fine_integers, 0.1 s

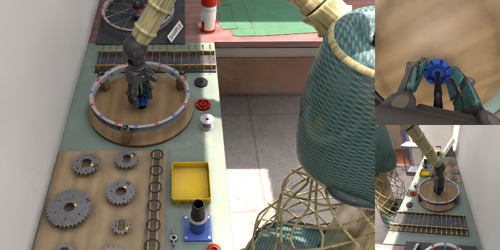R 764 -191 60, 0 0 -100, 56 83 0, 57. Base. Camera 375 949 1130, 12 -69 -72, -98 -18 0
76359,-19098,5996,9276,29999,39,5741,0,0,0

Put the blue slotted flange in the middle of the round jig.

76364,-19132,5866,9274,29995,39,7459,2,0,0
